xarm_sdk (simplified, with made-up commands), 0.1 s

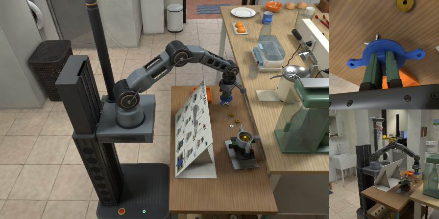R 594 194 967, 1 0 -100, -59 -81 0, 11. Base. Camera 301 -969 1964, -4 72 -69, 100 2 -4
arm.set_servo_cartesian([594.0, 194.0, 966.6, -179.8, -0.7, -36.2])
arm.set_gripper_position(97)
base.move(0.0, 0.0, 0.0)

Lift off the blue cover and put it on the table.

arm.set_servo_cartesian([589.6, 252.0, 944.5, -179.6, -0.2, -36.1])
arm.set_gripper_position(0)
